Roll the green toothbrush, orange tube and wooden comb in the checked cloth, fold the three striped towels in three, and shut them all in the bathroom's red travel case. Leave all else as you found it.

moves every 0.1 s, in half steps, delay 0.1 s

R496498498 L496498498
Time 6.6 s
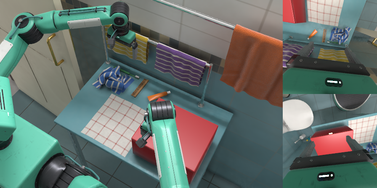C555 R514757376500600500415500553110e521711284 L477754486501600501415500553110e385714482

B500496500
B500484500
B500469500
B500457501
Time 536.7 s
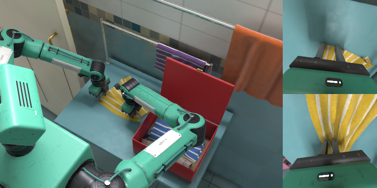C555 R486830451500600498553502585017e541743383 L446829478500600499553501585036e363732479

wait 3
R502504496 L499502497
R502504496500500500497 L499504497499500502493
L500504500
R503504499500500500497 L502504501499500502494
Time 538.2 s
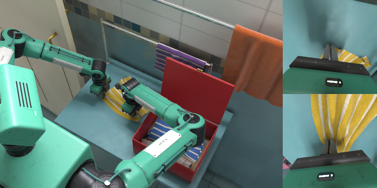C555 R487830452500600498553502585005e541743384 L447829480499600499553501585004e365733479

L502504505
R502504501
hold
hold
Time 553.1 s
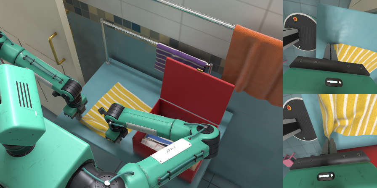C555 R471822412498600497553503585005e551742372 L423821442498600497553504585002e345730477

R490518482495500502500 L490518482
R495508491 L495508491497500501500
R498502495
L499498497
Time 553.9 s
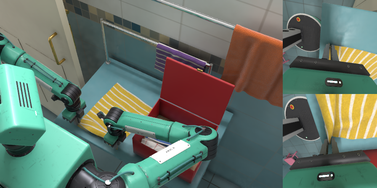C555 R469825409497600494553507585023e550745372 L421824439497600494552507585017e345732476

R500464500 L500466500
R502454501 L504452502
R506466505502502501500 L508466510501502498500
R511488514 L514488517e509484504
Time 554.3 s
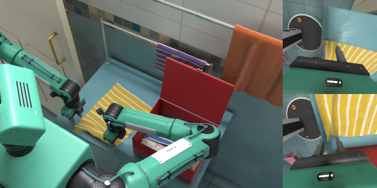C555 R469818410496600494553507585041e552742372 L421817439497600494553507585040e344729476

R518498523503504499500 L522498530503504499500
R523500532503506497500 L530498540503506499500
R528500539503508497500 L536498547503508497500
R531498543503510497500 L538498552505510498500
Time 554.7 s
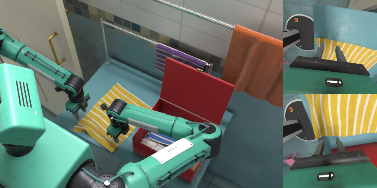C555 R473818416497600496556505583041e552740372 L426816447497600496556505583040e347727477

R532498545503510497500 L540498557505508498500
R533498548505508498500 L544498559503508497500
R535498549505506498500 L543498556503506497500
R534498546503504497500 L540500553503504497500e532492506
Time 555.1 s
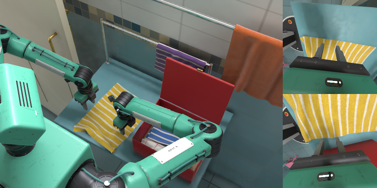C555 R481818426499600499561501579041e553739372 L435816460499600499561502579040e352726478

R531500543 L538502552e535496505
R529504542 L537504550503502499500
R529514542 L534514546
R527524538 L531522543
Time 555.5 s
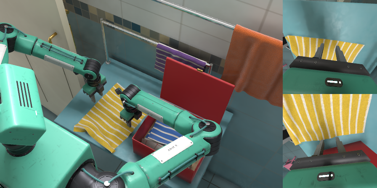C555 R488819436500600500562500578041e552738373 L444818471500600500563500578040e358725479

R519530526 L522528530
R509530513 L511530514
R504526502 L503526503
R501520498e494506504 L500520500
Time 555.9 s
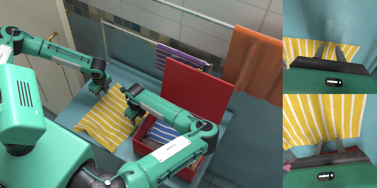C555 R491825441500600500562500578041e550741375 L448824477500600500563500578040e364729479

R499510497 L499512497
hold
R498500499500502500500
hold
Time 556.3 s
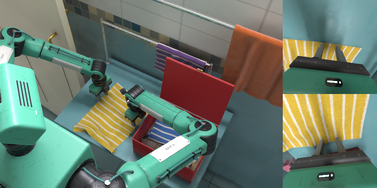C555 R491827441500600500562500578041e549741375 L448827477500600500563500578040e364731479

R501498498
hold
hold
R499502497 L501502498
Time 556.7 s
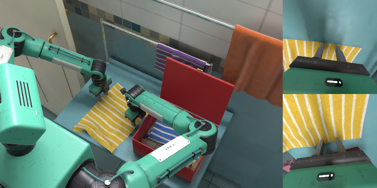C555 R491828441500600500563500578041e549741375 L448826477500600501563500578040e364731479

R499504497 L500506500498500499500
R500506500 L500506500
R500506500 L498506499
R499508497 L499508497
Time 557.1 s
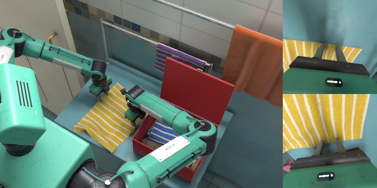C555 R491829442500600500563500578041e549742375 L448828478500600500562500578040e364732479

R499506497 L499506497
L501502498
R501500498
hold
hold
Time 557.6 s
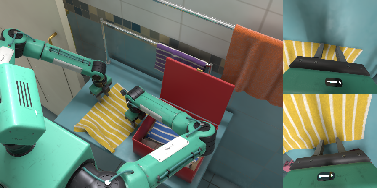C555 R491830442500600500563500578041e549743375 L448829478500600500563500578040e365732479

hold
R499500497 L499502497
R499502497 L499504497
R499504497
R501504498500498500500
hold
R499506497500500500493 L498506499500500500493
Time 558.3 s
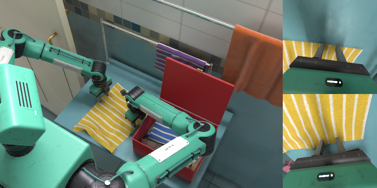C555 R491830442500600500562500578041e549743375 L448829478501600500562500578040e365732479

hold
L499504497
R501504498
R501504498500500500495 L499506497499500502495
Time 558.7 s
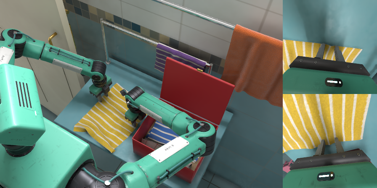C555 R491830442500600500562500578034e549743375 L448829478501600500562499578033e365733479

hold
R499506497500500500495 L499504497500500500495
hold
R499504497500500500494 L496504498499500502494
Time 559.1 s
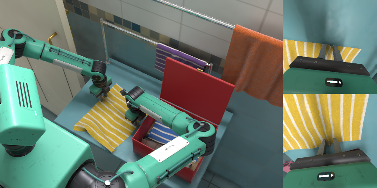C555 R491830442500600500562500578024e549743375 L448829478501600500562499578024e365733479

hold
R501504498500500500495 L498506499500500500495
hold
R499506497500500500493 L497504497499500502493
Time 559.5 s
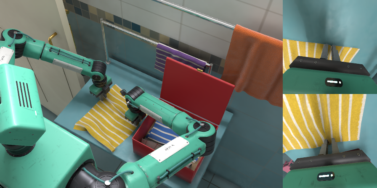C555 R491830442500600500562500578014e549743375 L448829478501600500562499578013e365733479

R501506498500500500493 L499504497499500502493
R501504498 L498506499500500500495
hold
L498504499
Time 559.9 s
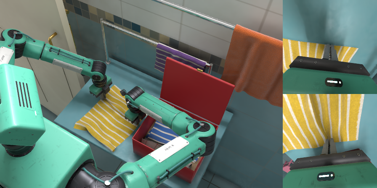C555 R491830442500600500562500578004e549743375 L448829478501600500562500578003e365733479

R501506498
hold
hold
R501504498 L498506499
hold
hold
R501506498
L498504499
hold
hold
R501504498 L498506499
hold
hold
R501506498
L498504499
hold
hold
R501504498 L498506499
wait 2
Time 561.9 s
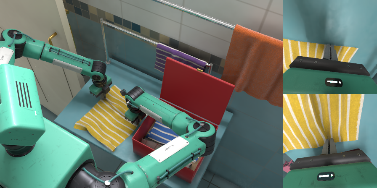C555 R491830442500600500562500578004e549743375 L448829478501600500562500578002e365733479

R501506498
L498504499
hold
hold
R501504498 L499506497
hold
hold
R501506498 L498504499
hold
hold
R501504498 L498506499
hold
R501506498
hold
hold
L499504497
hold
L498506499
R501504498
hold
L498504499
R501506498
hold
hold
R501504498 L499506497
hold
R501506498
hold
L498504499
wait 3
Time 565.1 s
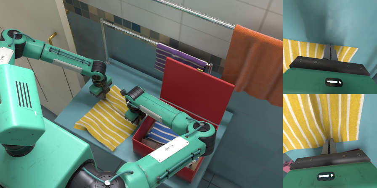C555 R491830442500600500562500578004e549743375 L448829478501600500562500578002e365733478

R501484498 L497484497
R499462497503500499500 L495462496502500501500
R497434497503500497495 L496436494504500500500
R496418494503500497500 L496420489505500498500
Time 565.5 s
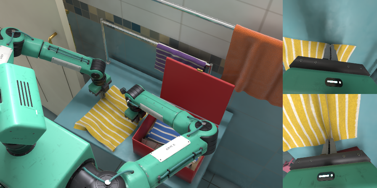C555 R491825442501600501562499578003e550741375 L447824477500600501562499578002e363731479

R497412492503500497500 L494412489503500497500
R495414491503498497500 L491414487503500497500e479452504
R492414488503496497500 L490416484505498498500
R492416483503498497500 L489414480
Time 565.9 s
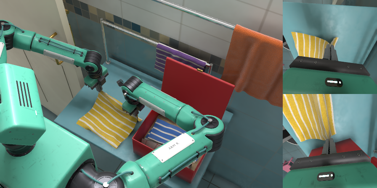C555 R490806440503600504562495579003e553732374 L446806475503600504562495578002e358722480

R491416481503498497500 L486414478503496499500
R489416482503496497500 L486414478503496497500
R490416484503494497500 L486416478503496497500
R491414485e504448500 L489414480503496497500e482458496
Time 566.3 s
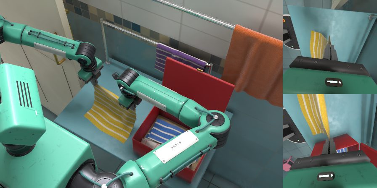C555 R488788437505600508559491580003e556722373 L443787471504600507560492580002e352713479

R496412489501496498500 L492412483503496499500e486456496
R500410491503496497500 L495410487503496499500e494456495
R503406493503496497500 L499406487
R507402490 L504402486501496498500
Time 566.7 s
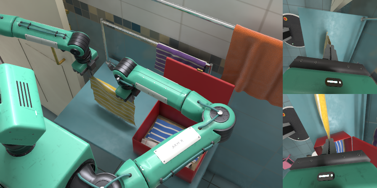C555 R488769435506599510557488581003e557711372 L441768467506599509557489581002e348704478

R508402488501496498500 L506402483503496499500
R510408487501496498500 L508406482503496499500
R515416487501496498500 L513416482e518456495
R520428485501496498500 L515428481501496498500
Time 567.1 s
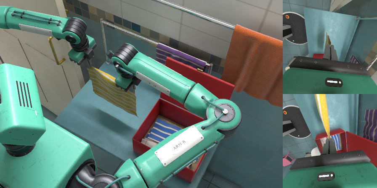C555 R489748433507599511555487583003e558700369 L443747464507599511555487582002e348695477

R528442482 L524442476
R537454477503496499500 L534452469503496499500
R556464464503496499500 L552462458503496499500
R572468453501496498500 L570468448501496498500
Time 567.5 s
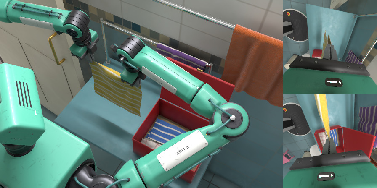C555 R496736429507599512552486584003e561694362 L449735459507599512553486584002e354687476

R580476448501496498500 L576478442501496498500e590470495
R580486448 L578486443e594472490
R578492449501498498500 L575492446503498499500e593482489
R574498452501498498500 L572496447501498498500e590488486
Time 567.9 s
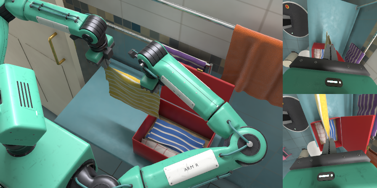C555 R514732418508599513550485585003e568695345 L466731447507599513551485585002e373680475

R572500451501498498500 L571500449e588490480
R572498451 L571500449502498496500
R574496452501500498500e509510416 L571498449
R572498451 L571498449
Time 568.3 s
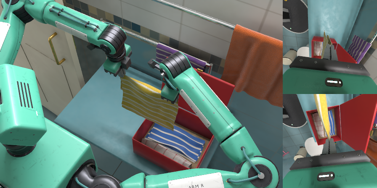C555 R531732408508599514549484586003e573699325 L482731436508599514549484586002e392677471

R569498454501498498500 L568498452
R566500455 L564502454501500498500
R565514457 L564514456e573502465
R565530459 L563530458
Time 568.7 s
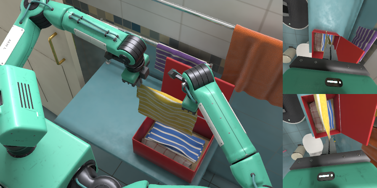C555 R546733398509599515548483586003e574702308 L497732426508599514549484585002e410677464

R547548469 L547548469
R525562483 L526564481
R507570494 L508574493
R498574499 L496578498e514536504
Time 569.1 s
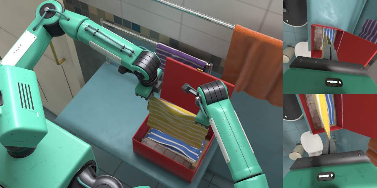C555 R556745392509599514548483586003e573707296 L507744420508599514549483585002e422682459

R496574498 L495574498
R497568497 L497568497
R497556497 L497554497
R497538501 L496538498
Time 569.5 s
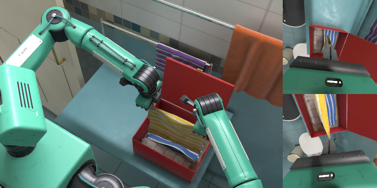C555 R556761392509599514548483586003e572712294 L507760420508599514549483585002e424690460

R496518500 L496520500
hold
hold
hold
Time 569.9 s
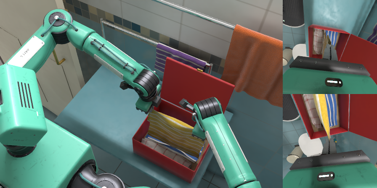C555 R556765392509599514548483586003e572713293 L507764420509599514549483585002e425693460

hold
hold
R497496503 L495498502
R495496502
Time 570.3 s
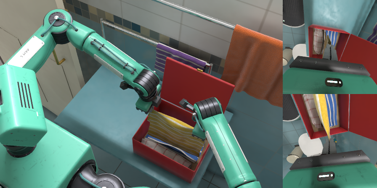C555 R556765392509599514548483586003e572713293 L507764420509599514549483585002e425693460

hold
hold
hold
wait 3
R497508501503500499500 L499506502503500499500
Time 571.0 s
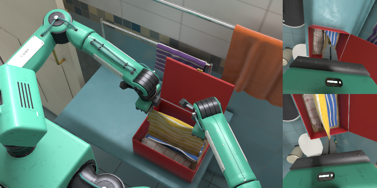C555 R556764392509599515548483586003e572713294 L507764420509599514549483585002e425693461

R498518504503500497500 L500518504503498497500
R503528508505500498500e500502504 L505528509504498495500
R506534516506500496500 L509534515506500496500
R510532522 L511534520506500496500
